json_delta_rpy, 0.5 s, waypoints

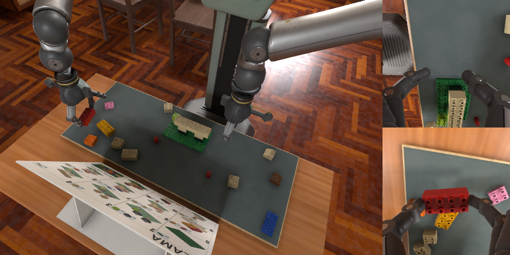R 626 -291 70, 1 0 -100, -97 -23 -1, 57, tips 0 -39 145, 23 93 137, 0 36 146, -23 94 136. L 464 178 93, 1 0 -100, 100 -4 1, 45, tips 0 32 145, 23 -100 131, 0 -31 146, -23 -102 130. Base. Camera 922 233 688, -55 -23 -80, -45 89 5

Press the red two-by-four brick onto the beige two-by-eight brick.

{"right": {"position": {"x": -44.4, "y": 117.2, "z": 22.4}, "rotation": {"roll": 0.1, "pitch": 0.3, "yaw": -4.3}, "grip": 0.33, "thumb": {"thumb_x": 0.0, "thumb_y": 25.8, "thumb_z": -6.4}, "index": {"index_x": 0.0, "index_y": -12.9, "index_z": 7.4}, "middle": {"middle_x": 0.0, "middle_y": -37.1, "middle_z": -12.0}, "ring": {"ring_x": 0.0, "ring_y": -4.9, "ring_z": 3.7}}, "left": {"position": {"x": -24.4, "y": 120.9, "z": -24.2}, "rotation": {"roll": 0.0, "pitch": 0.0, "yaw": -1.9}, "thumb": {"thumb_x": 0.0, "thumb_y": 0.2, "thumb_z": -0.4}, "index": {"index_x": 0.0, "index_y": -2.2, "index_z": -2.0}, "middle": {"middle_x": 0.0, "middle_y": 0.1, "middle_z": 0.6}, "ring": {"ring_x": 0.0, "ring_y": -1.6, "ring_z": -1.2}}, "base": {"forward": 0.0, "left": -0.2, "turn_left": 0.0}}
